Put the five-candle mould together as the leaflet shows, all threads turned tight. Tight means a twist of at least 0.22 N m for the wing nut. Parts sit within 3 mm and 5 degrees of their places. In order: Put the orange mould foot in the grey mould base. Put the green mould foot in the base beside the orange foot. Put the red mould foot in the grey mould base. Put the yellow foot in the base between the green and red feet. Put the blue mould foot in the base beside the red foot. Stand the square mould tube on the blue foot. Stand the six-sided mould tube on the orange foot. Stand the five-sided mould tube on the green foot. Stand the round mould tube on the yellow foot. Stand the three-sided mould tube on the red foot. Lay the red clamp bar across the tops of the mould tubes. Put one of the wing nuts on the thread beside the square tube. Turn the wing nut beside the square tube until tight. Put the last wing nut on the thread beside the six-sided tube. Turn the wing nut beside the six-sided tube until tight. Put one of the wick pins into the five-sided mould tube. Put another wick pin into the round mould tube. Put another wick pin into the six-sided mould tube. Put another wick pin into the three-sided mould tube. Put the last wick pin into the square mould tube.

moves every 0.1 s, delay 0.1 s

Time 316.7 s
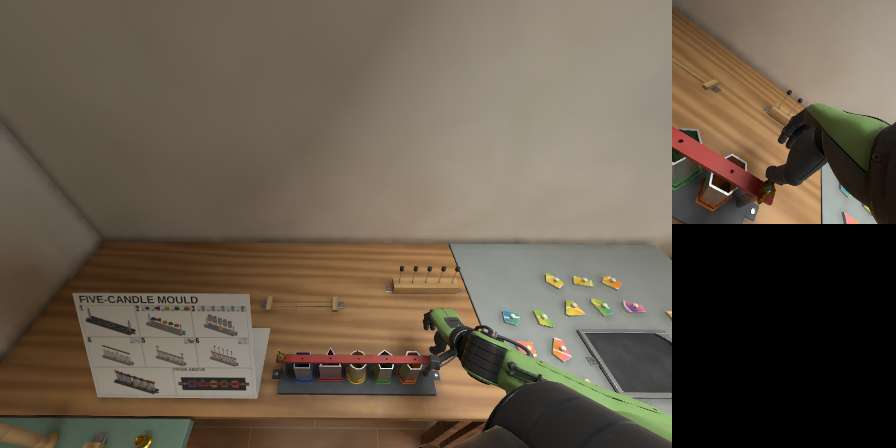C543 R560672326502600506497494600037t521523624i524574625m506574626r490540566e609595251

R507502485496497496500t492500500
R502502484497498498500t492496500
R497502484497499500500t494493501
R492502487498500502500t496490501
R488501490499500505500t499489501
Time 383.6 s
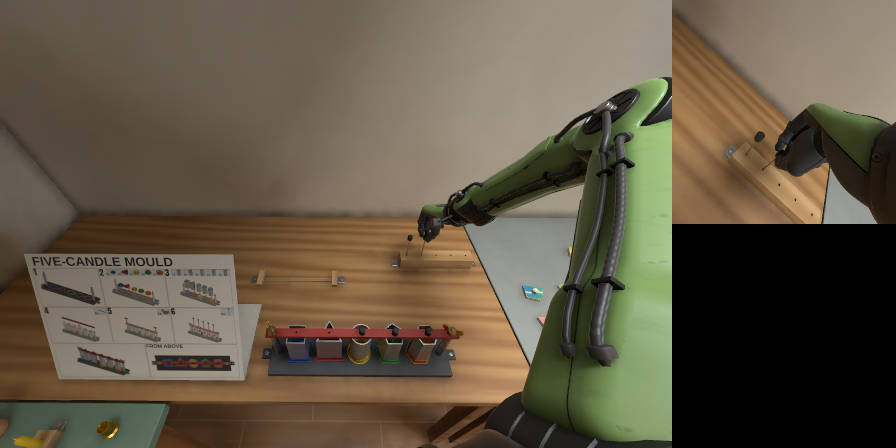C543 R561639385500600500481500598005t515538624i524558625m506558625r490538559e579533319

R500487500e499487500
R499480500e499480500
R499474499e502477498
R499470499e505475496
R500471499e504475497
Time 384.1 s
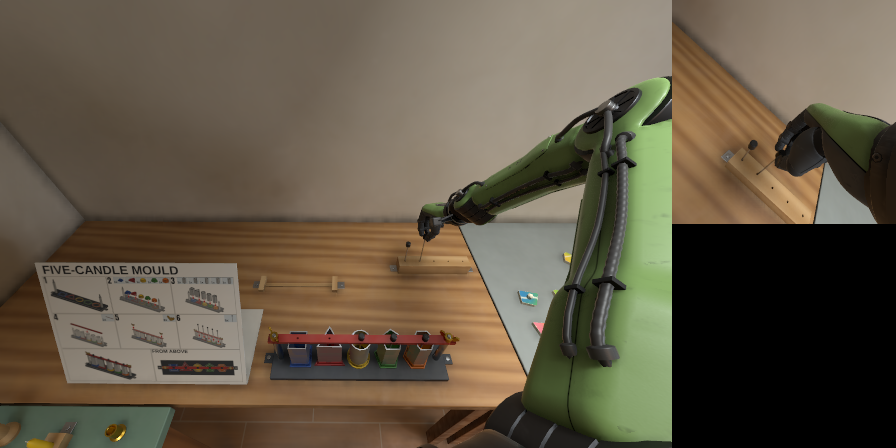C543 R561638385499600501480499598005t515538624i524558625m506558625r490538559e580534319

R500473499e502476498
R500476499e501477500
R500475499e501477500
R500475499e501477499
R500474499e501476499
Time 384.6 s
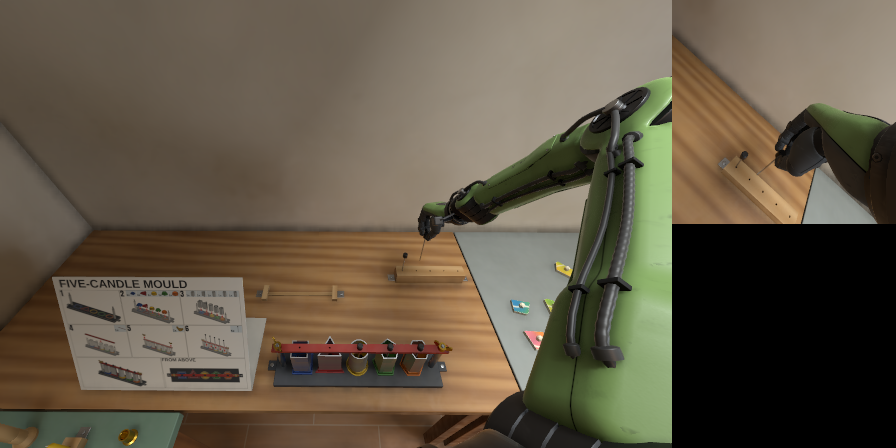C543 R561638385499600501480499598005t515538624i524558625m506558625r490538559e580533318

R500476499e499477500
R500476500e500477500
R499476500e500477500
R499478500e498477502
R500484499e496481503
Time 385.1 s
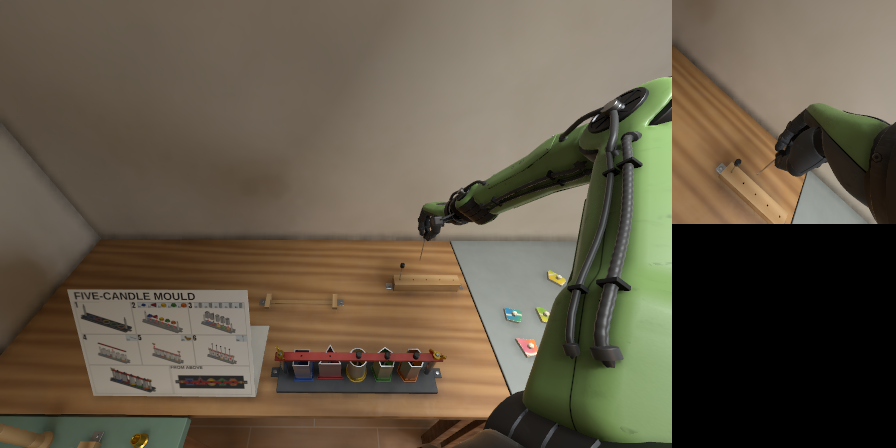C543 R561639385499600501480499598005t515538624i524558625m506558625r490538559e580533319

R500492499
hold
hold
hold
hold
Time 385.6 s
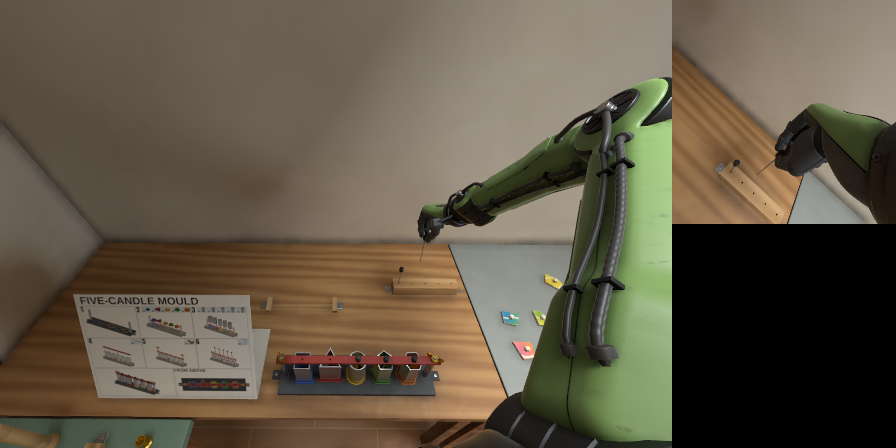C543 R561639385500600500481500598005t515538624i524558625m506558625r490538559e579533319

hold
B498500505
B495500516
B490500531
R498499500 B486499546
B482499558
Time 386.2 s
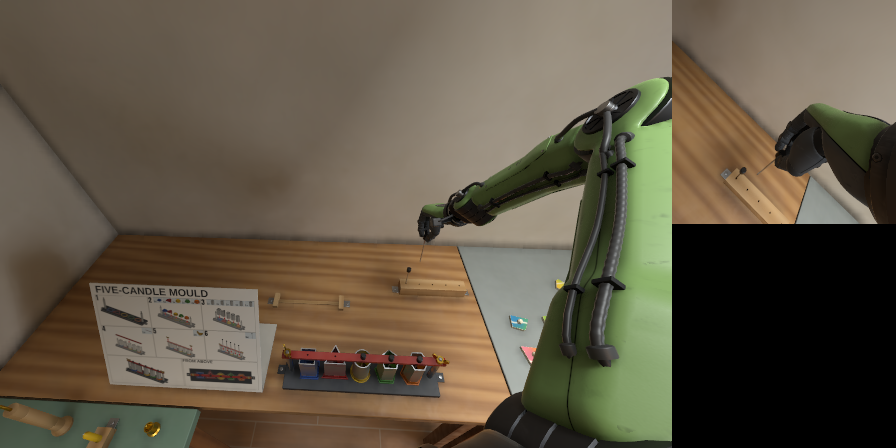C543 R561639385500600500481500598005t515538624i524558625m506558625r490538559e581533318

R497499500 B479499568
B477498573
B476498577
B476498576
B477498572
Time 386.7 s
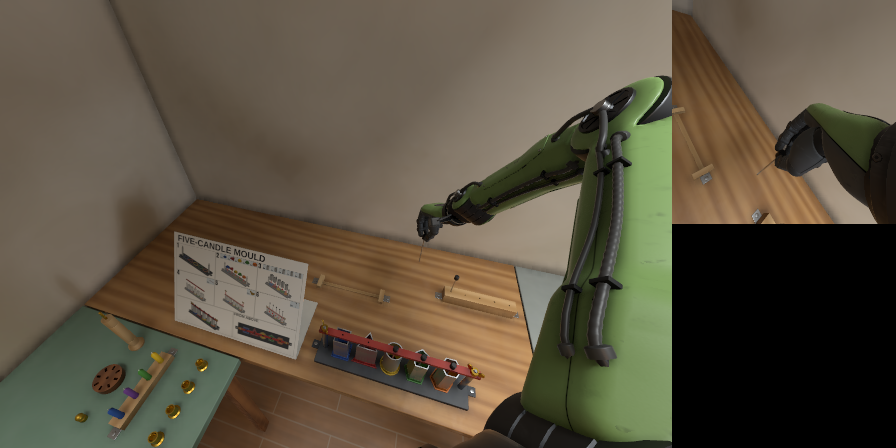C543 R560639385500600500481500598005t515538624i524558625m506558625r490538559e578533320

B479499566
B481499557
B485499545
B490499532
R501500500 B495500517
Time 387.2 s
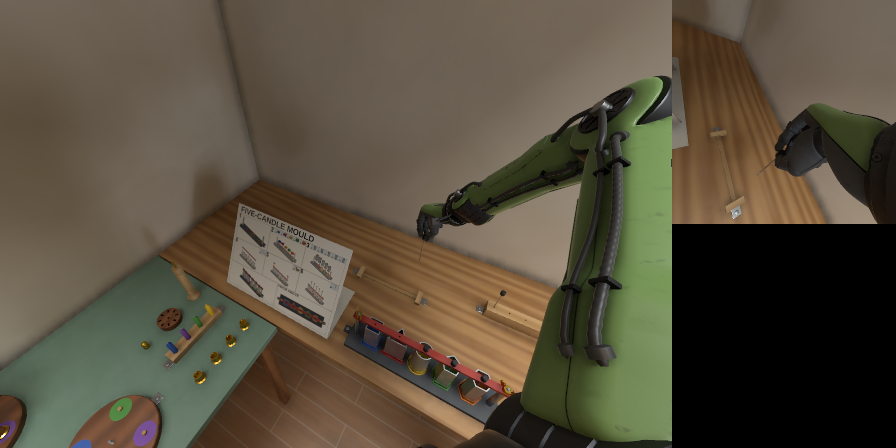C543 R560639386500600500481500598005t515538624i524558625m506558625r490538559e579533320

R502500500
hold
hold
hold
hold
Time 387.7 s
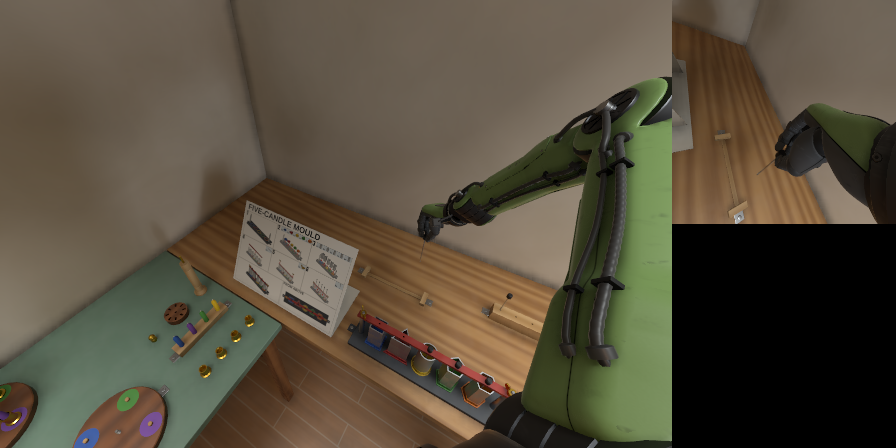C543 R561639385500600500481500598005t515538624i524558625m506558625r490538559e579533319

R499498489501499502500
R499498477503498504500
R495504463505498503500
R490510454506499501500
R484511450506501499500
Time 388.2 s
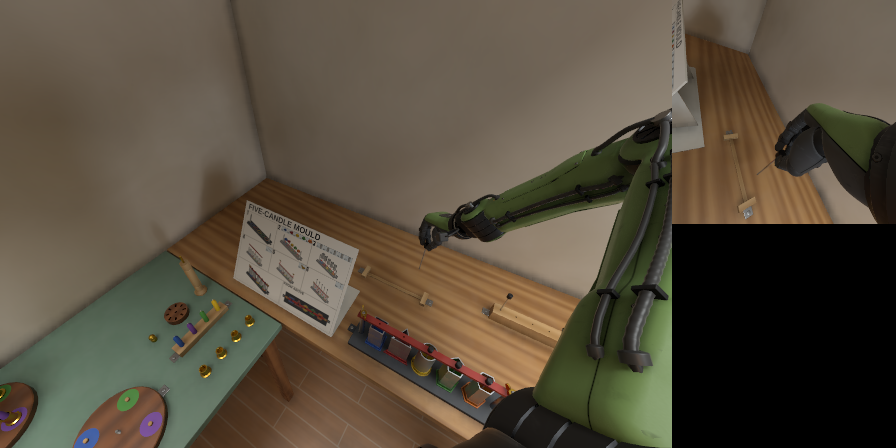C543 R558641372496600506479493597005t515538624i524558625m506558625r490538559e592536310

R481509450505503497500
R480506451503502496500
R480504452500501497500
R480502452498500499500
R480502453496499501500
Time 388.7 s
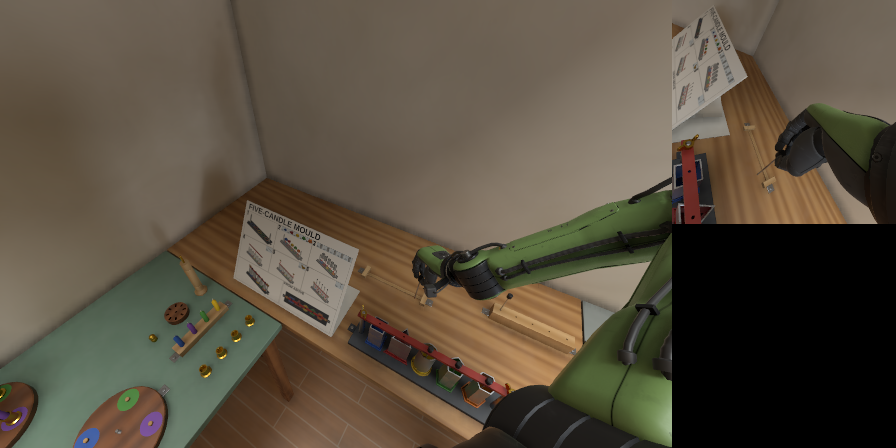C543 R549644347501599511481490598005t515538624i524558625m506558625r490538559e602545301

R481503457495497503500
R483504463494496504500
R489506474495497504500
R494508483496497504500
R498506492497498502500
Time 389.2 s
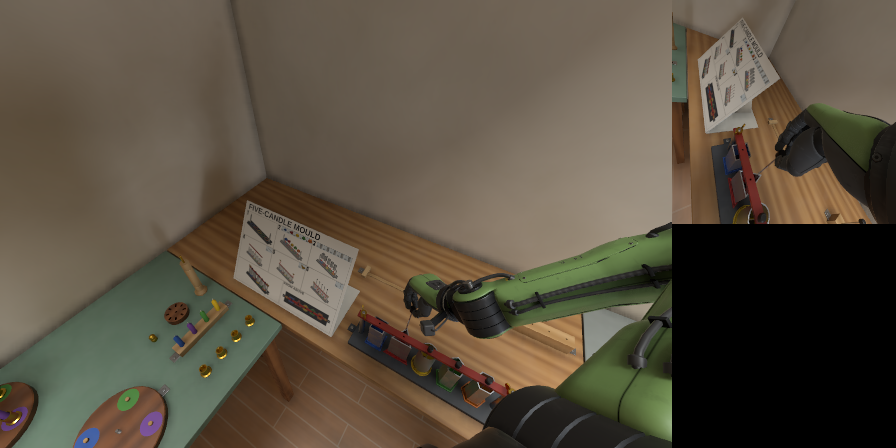C543 R542646330495600503476496597005t515538624i524558625m506558625r490538559e607552294

hold
R499500500499500500500
hold
R500500500
hold
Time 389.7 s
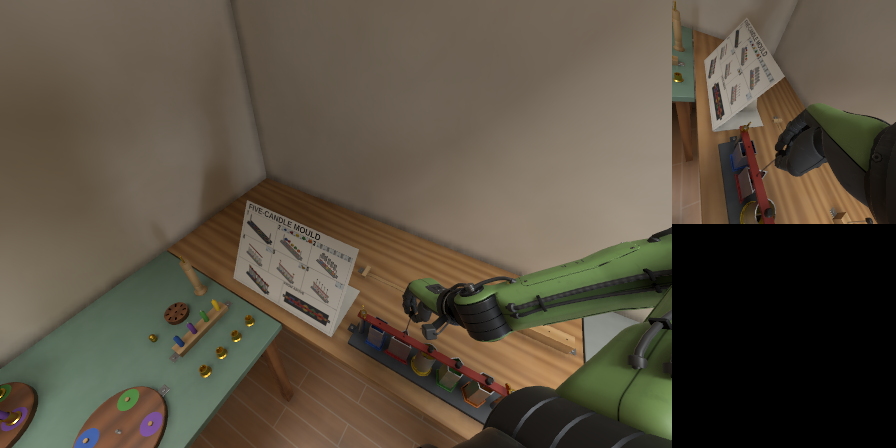C543 R542647329494600501476497597005t515538624i524558625m506558625r490538559e607552295

hold
hold
R500500500
hold
hold
R501499499502500500500
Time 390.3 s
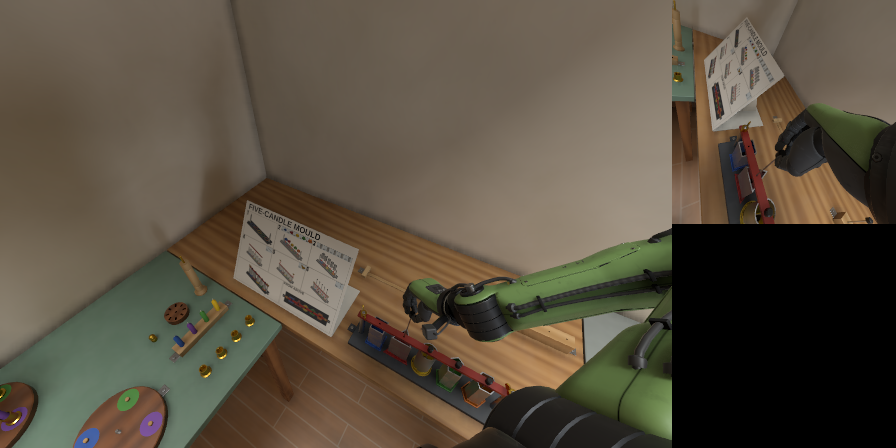C543 R542647329494600501476497597005t515538624i524558625m506558625r490538559e607552294

R501498499503500500500
R500498498503500500500
R500498499502500499500
hold
hold
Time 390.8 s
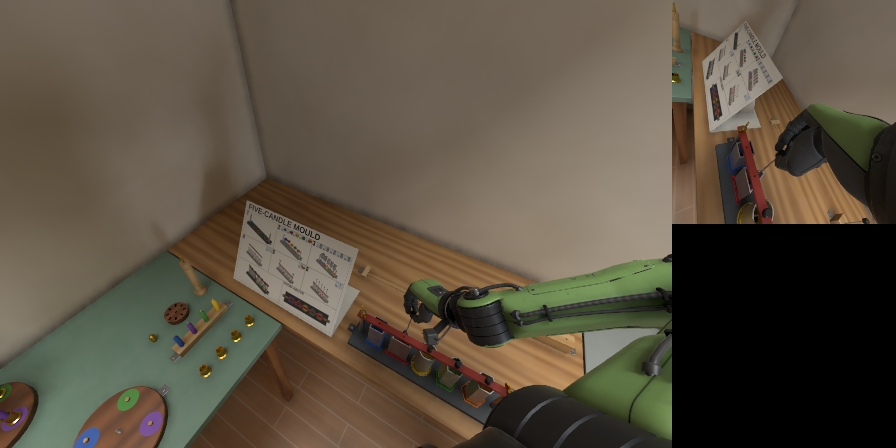C543 R542646329495600505476494597005t515538624i524558625m506558625r490538559e610557289

R499500500
hold
hold
hold
hold
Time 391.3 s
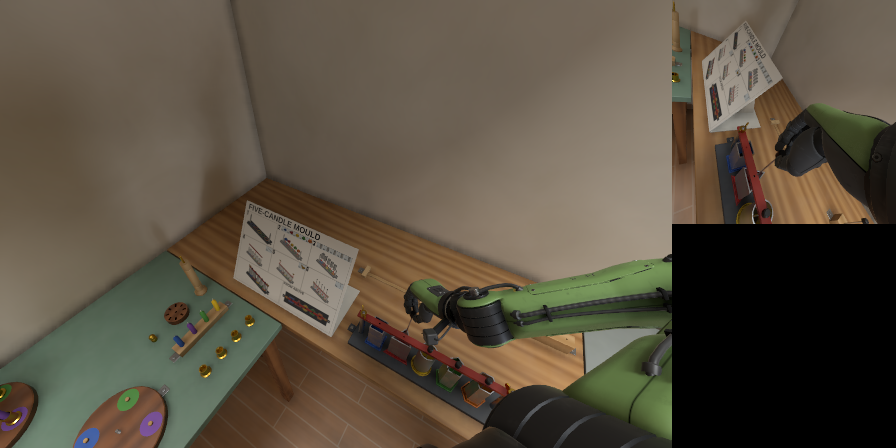C543 R542646329495600505476494597005t515538624i524558625m506558625r490538559e610557289

R499499500
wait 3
R499500500
hold
R499500500500500501500
hold
hold
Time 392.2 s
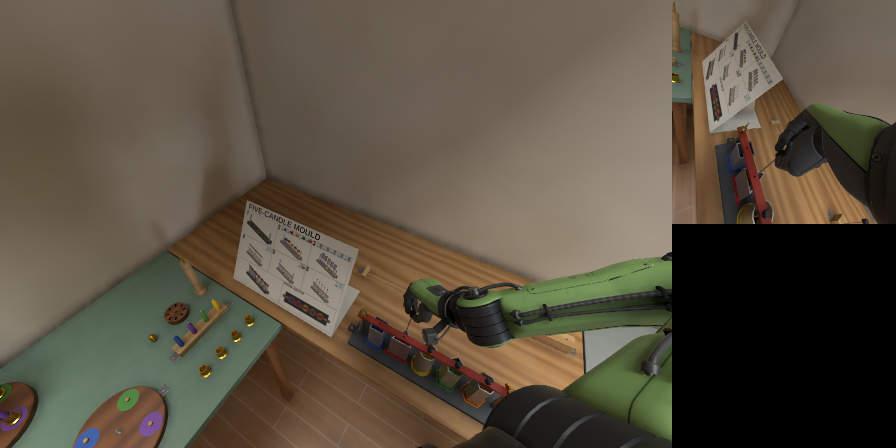C543 R542646329494600505476494597005t515538624i524558625m506558625r490538559e610557289

hold
hold
R500500500500500499500
hold
R500500500
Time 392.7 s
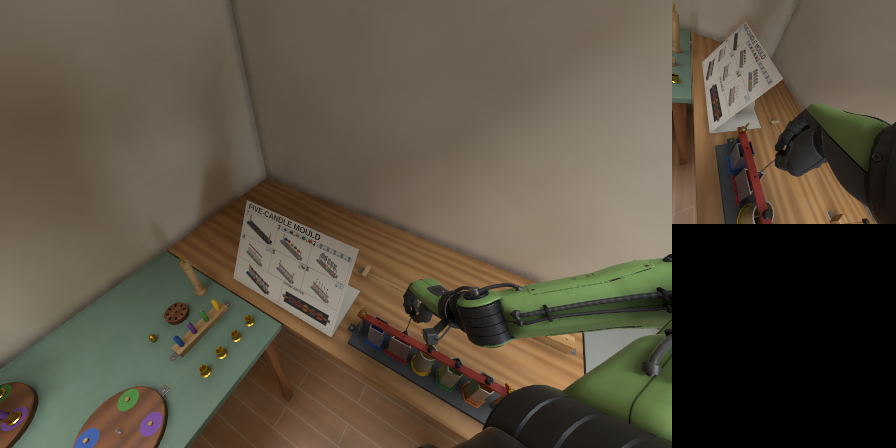C543 R542646329495600505476494597005t515538624i524558625m506558625r490538559e610556289

hold
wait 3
R500502500
R500507500e499506501
R500513500e499512501
R499513500e499512501
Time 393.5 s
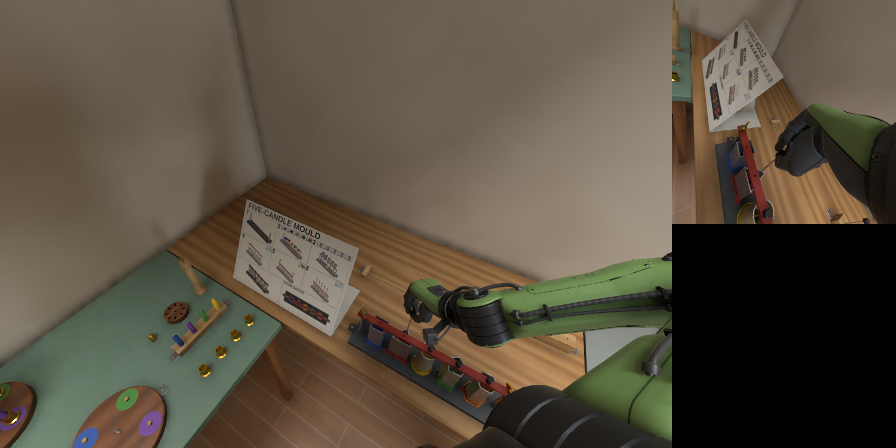C543 R542646329495600505476494597005t515538624i524558625m506558625r490538559e610556289

R499508500
hold
hold
hold
hold
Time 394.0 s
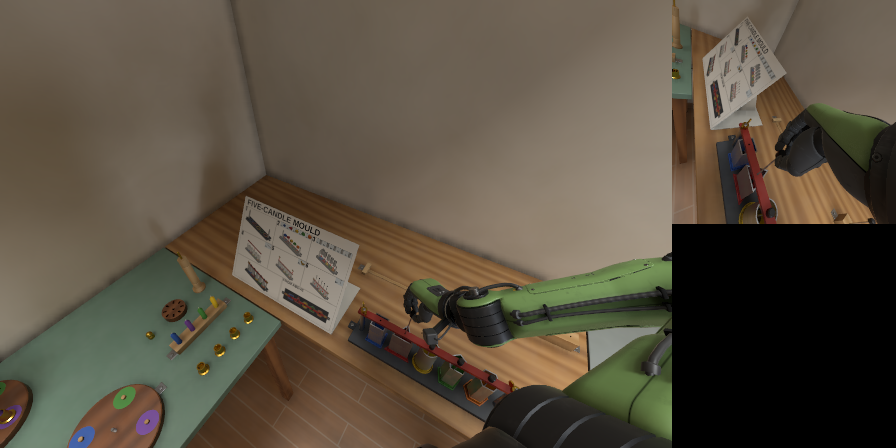C543 R542646329495600505476494597005t515538624i524558625m506558625r490538559e610556289

hold
R500504500e499502502
R499510500e499509502
R499519500e500518501
R499525500e501525498
R500530500e503530494
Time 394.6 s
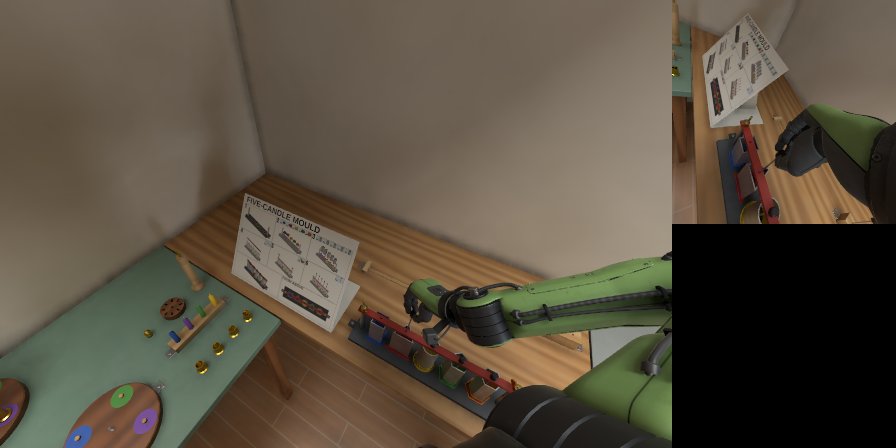C543 R542646329495600505476494597005t515538624i524558625m506558625r490538559e610558289

R499529500e503529494
R499526500e501525498
R498525500e500523500
R498525501e500523500
R498522501e498519504
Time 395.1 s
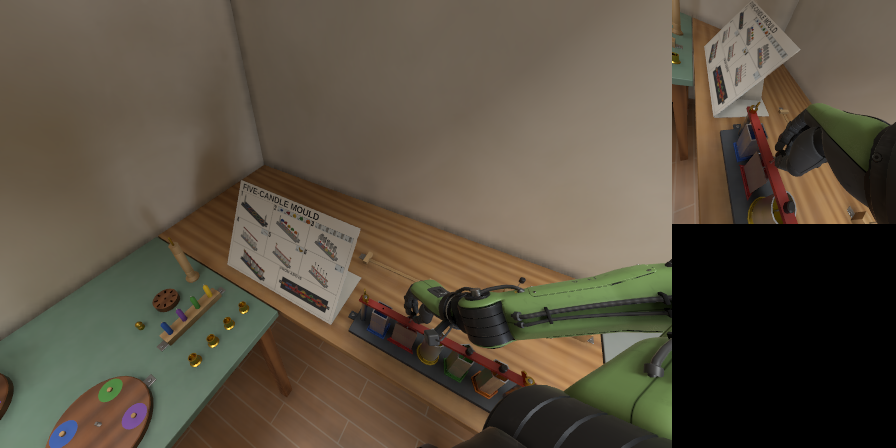C543 R542647329494600505475494597005t515538624i524558625m506558625r490538559e611559288

R498515500e496512508
hold
hold
hold
hold
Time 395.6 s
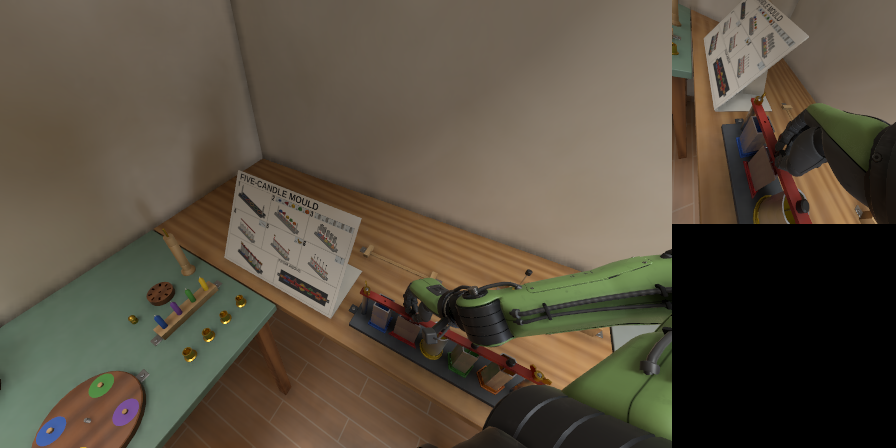C543 R542646329495600505476494597005t515538624i524559625m506558625r490538559e610556290

hold
Rt501508498i499496499m500496499
Rt500502500i500499500m500499500
Rt500499500i500501500m500501500
R500500500t500498500i500502500m500502500
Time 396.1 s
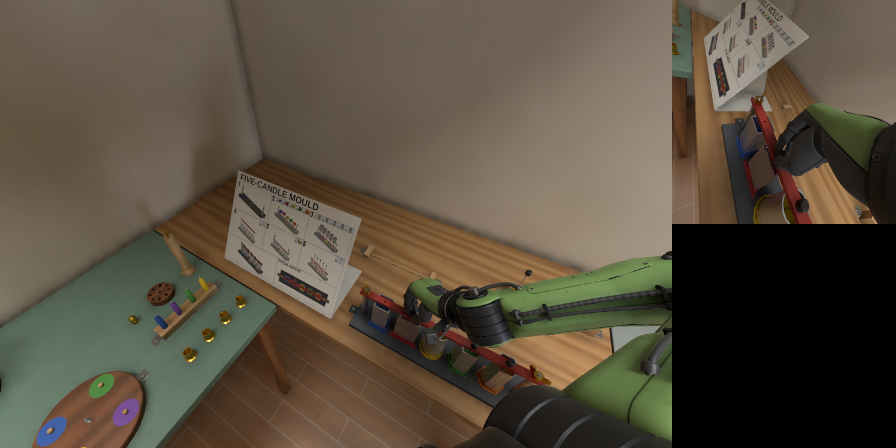C543 R542646329495600505476494597007t515537624i524559626m506558626r490538559e610556290

Rt500497499i500504499m500504499
Rt500496500i500504500m500504500
Rt500497500
Rt500496500i500501500m500502500r500501503
Rt500497500r500501505
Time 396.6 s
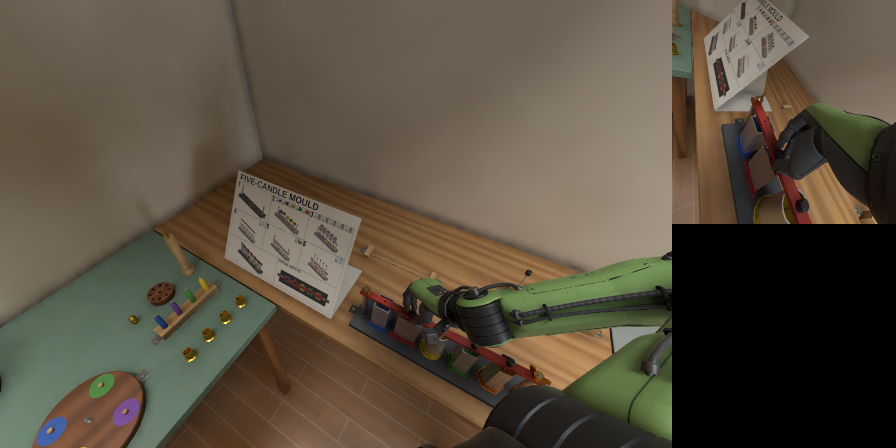C543 R542646329495600505476494597017t515532624i524564625m506563625r490538560e610556289

hold
Rr500501504
Rr500501503
Rr500501502
R500499500
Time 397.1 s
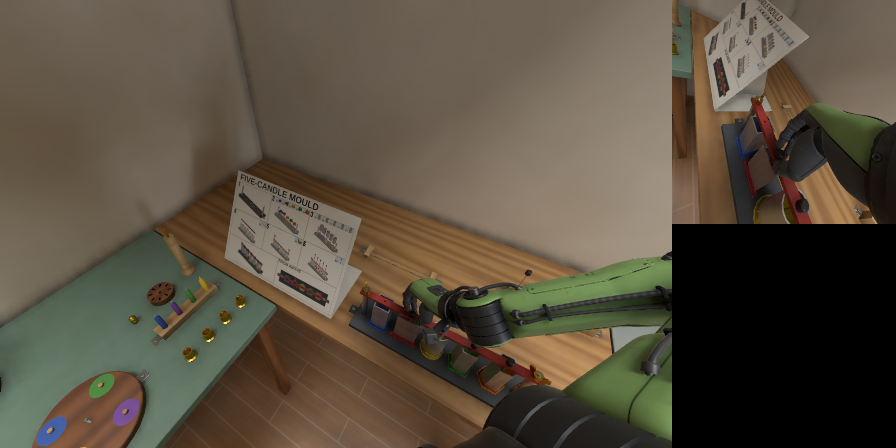C543 R542646329495600505476494597018t515530624i524564625m506564625r490540566e610556289

R500493500e500492501
R500485500e500484500
R500479499e500479499
R500481499e501481499
R500487500e500487499
Re500495499
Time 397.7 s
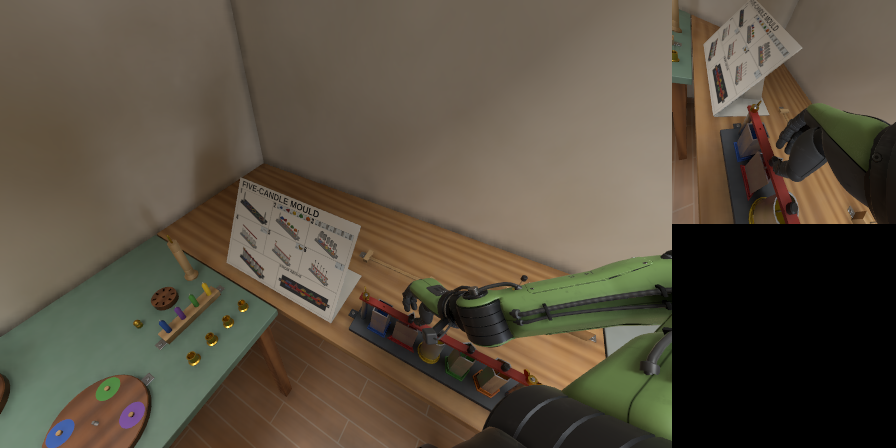C543 R542646329495600505476494597018t515530624i524564625m506564625r490540566e610556290

hold
hold
hold
R505499509501500498500t500496500i500503500m501503500
R513501520503500496500
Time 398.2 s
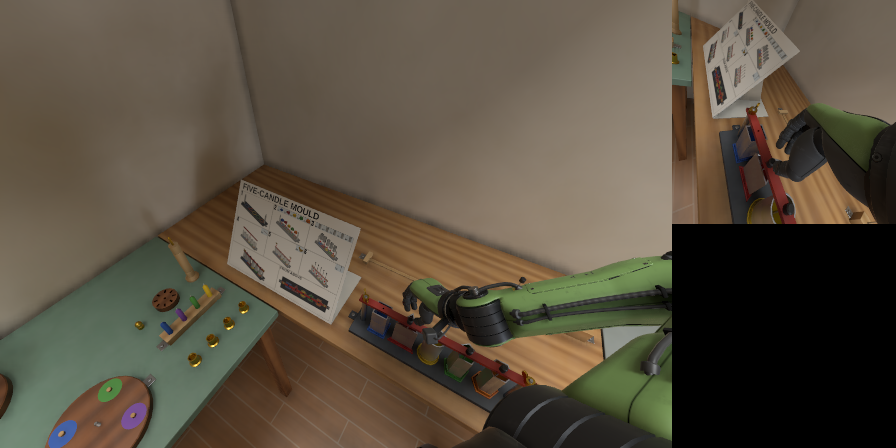C543 R543646330496600505476494597019t515530624i524564625m506564625r490540566e609555291

R523507530504500495500
R530512535503500495500
R536515536502499496500
R538516535502498498500
R539516532501496501500
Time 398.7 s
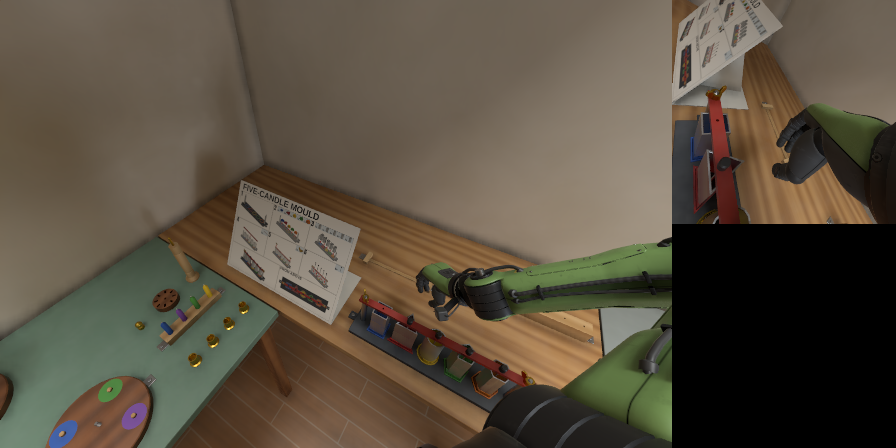C543 R559652347503599510474491596025t515527624i524566625m507567625r490540566e609555290

R539513529499495503500
R536508524496494505500
R532504519494493507500
R534499515493492507500
R538495512493493506500
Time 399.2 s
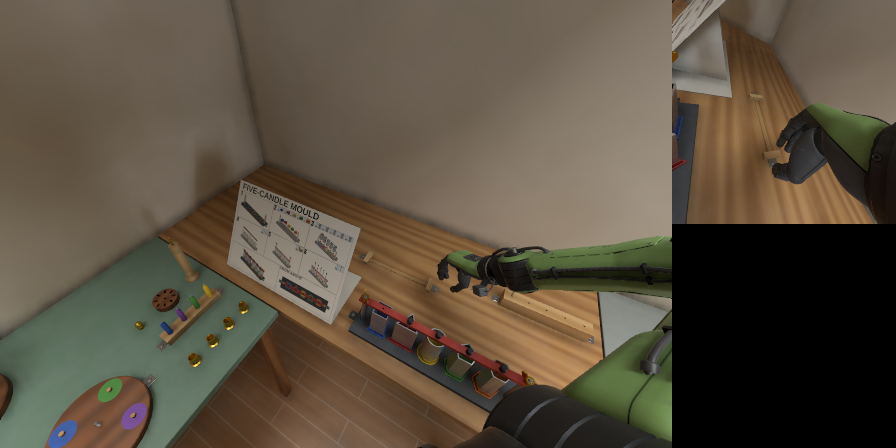C543 R577656359493600502464495593025t515527624i524566625m507567625r490540566e609554291

R544492510495494504500
R549490509497496501500
R552489507499498499500
R552488505500498498500
R552487502501499497500
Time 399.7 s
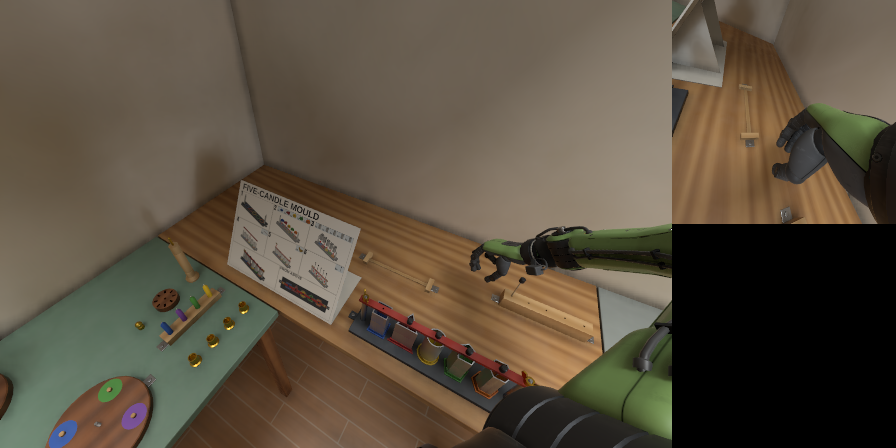C543 R602650363490599497457499590025t515527624i524566625m507567625r490540566e608554292

R550486499501499496500
R546488496501500495500
R540490494501500495500
R529496494502501495500
R519501495502501496500
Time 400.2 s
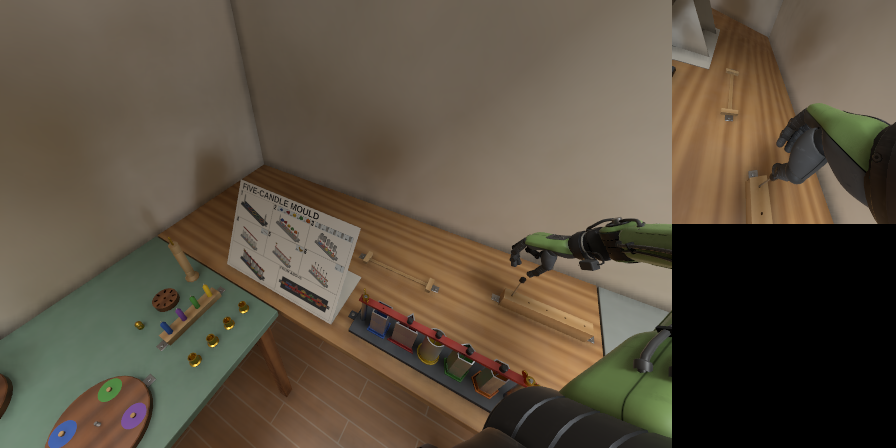C543 R624645361498600499457500590025t515527624i524566625m507567625r490540566e609556290

R508503497
R503502499500500499500
R500500500
hold
R499500500
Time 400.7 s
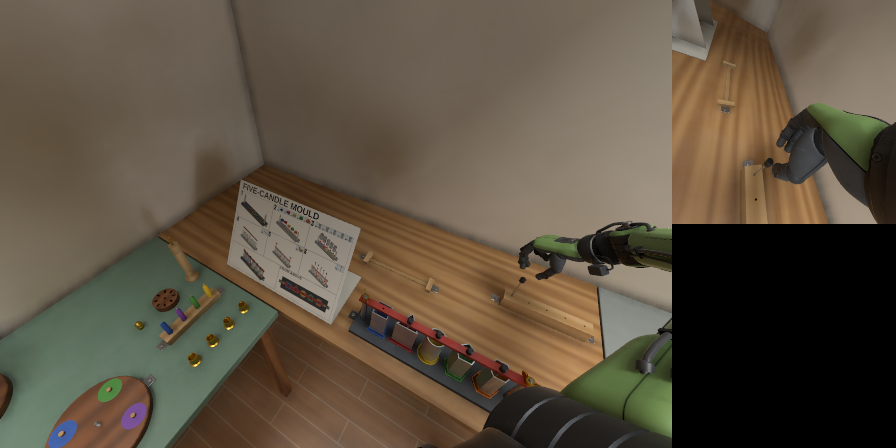C543 R627646361500600500457500590025t515527624i524566625m507567625r490540566e610557289

R499505500e500504500
R499513500e500513500
R500521500e500520500
R500523501e500523500
R500520501e500520500
R500511500e500512500
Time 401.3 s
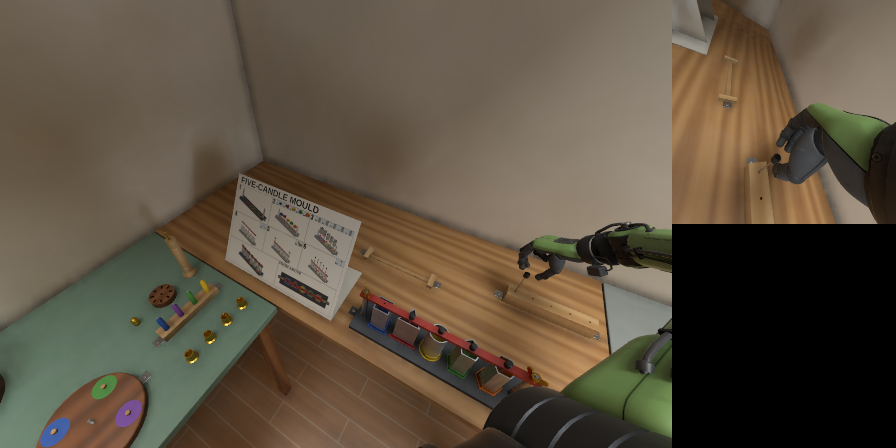C543 R626646360500600500457500590025t515527624i524566625m507567625r490540566e610558289

R500503500
hold
hold
hold
hold
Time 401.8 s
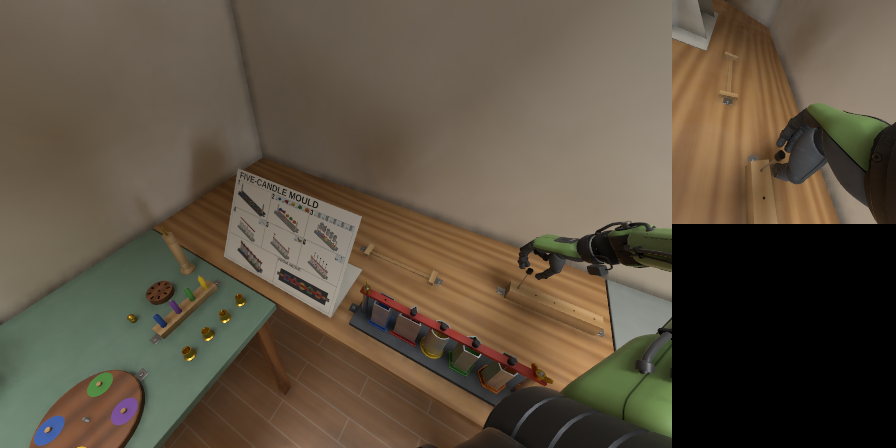C543 R627646361500600500457500590025t515527624i524566625m507567625r490540566e610557289

Rt500504500i500496500m500496500
hold
Rt500504500i500496500m500495500
Rt500503500i500496500m500495500
Rt500503500i500496500m500495500
Rt500503500i500496500m500495500
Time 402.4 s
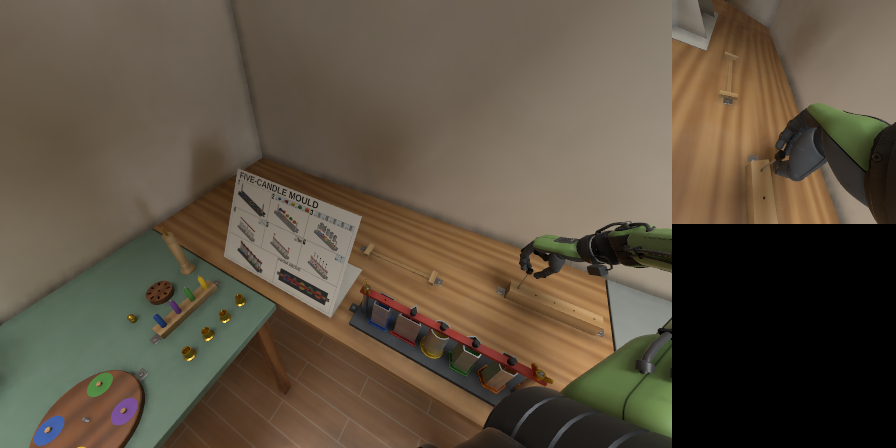C543 R627646361500600500457500590012t515532624i524560625m507559625r490540566e610557289

Rt500503500i500496500
Rt500503500
Rt500501500
Rt501505498i499498499m499497499
Rt501512496i498495498m499494497r500500497
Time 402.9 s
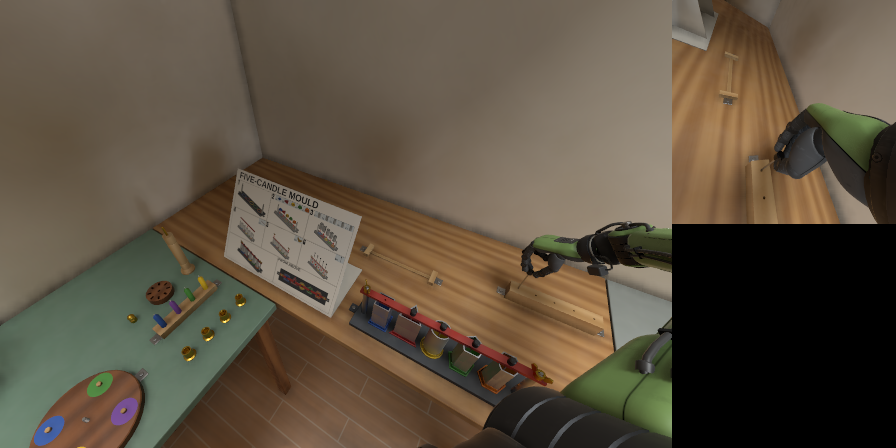C543 R627646361500600500457500590007t515535624i524558625m506556625r490540566e610557289

Rt502516494i498493497m499493496
Ri498492497m500494497r500500497
Ri499491497r500500497
Rt501513496
Rt501511497i499492498m500496499r500500497
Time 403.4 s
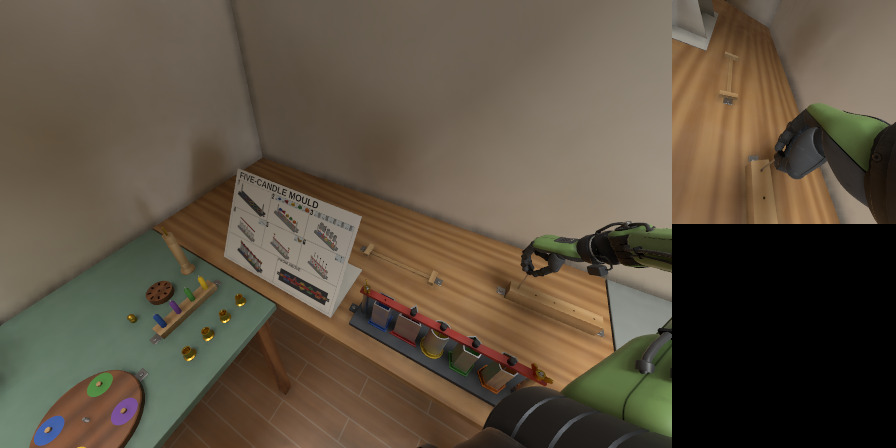C543 R627646361500600500457500590004t515536623i524557625m506554624r490540561e610557289

Rt501508498i498494498m500497499r500498498
hold
Rt501509497
hold
hold
